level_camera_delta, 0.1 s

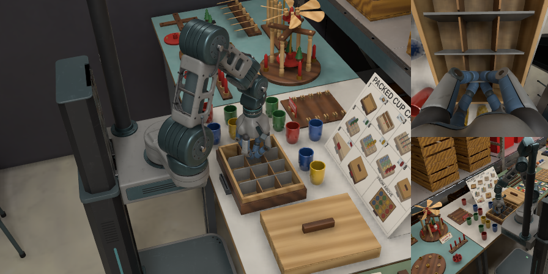R 76 1080 1247, -1 100 0, -86 0 51, 11, tips 0 -15 157, 15 0 157, 0 15 157, -15 0 157. Base. Camera 1142, -5 63 78, 100 7 0

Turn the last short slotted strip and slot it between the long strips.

R500477500500500500514t500493500i506500500m500506500r494500500 B500500500
